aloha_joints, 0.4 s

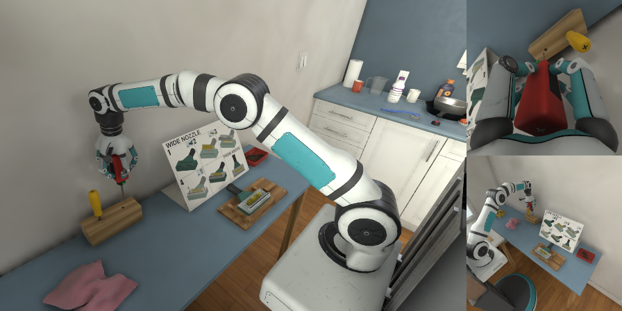R joints -18 53 54 -1 69 19, 750 213 243, 7 0 -100, 100 -1 7, 39, tips 0 -30 145, 26 -9 144, 14 21 144, -14 22 144, -26 -8 144. Torso joints 685. Base. Camera 49 496 753, 52 -67 -53, -75 -65 8
[-0.306, 0.916, 0.949, -0.023, 1.206, 0.326, 0.25, 0.000, -0.030, 0.145, 0.026, -0.009, 0.144, 0.014, 0.021, 0.144, -0.014, 0.022, 0.144, -0.026, -0.008, 0.144, 0.685, 0.000, 0.000, 0.000]

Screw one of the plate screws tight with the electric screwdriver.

[-0.222, 0.657, 1.384, -0.013, 1.045, 0.289, 0.15, 0.000, -0.011, 0.135, 0.000, -0.001, 0.128, 0.002, 0.000, 0.129, -0.002, -0.002, 0.129, 0.001, 0.000, 0.128, 0.685, 0.000, 0.000, 0.000]
